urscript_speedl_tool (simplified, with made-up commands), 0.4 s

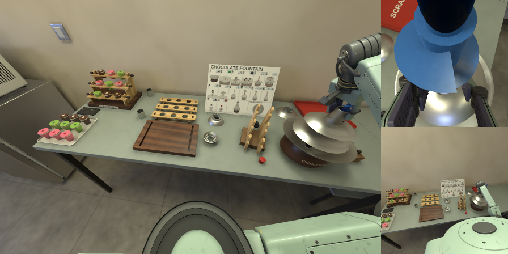R 557 291 370, 56 82 11, 20 0 -98, 43. Base. Camera 551, 0 71 70, 100 0 0

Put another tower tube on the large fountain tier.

speedl(in_tool([-0.001, 0.000, 0.002, 0.00, 0.00, 0.00]), a=5)
rq_move(131)
set_base([0.000, 0.000, 0.000])
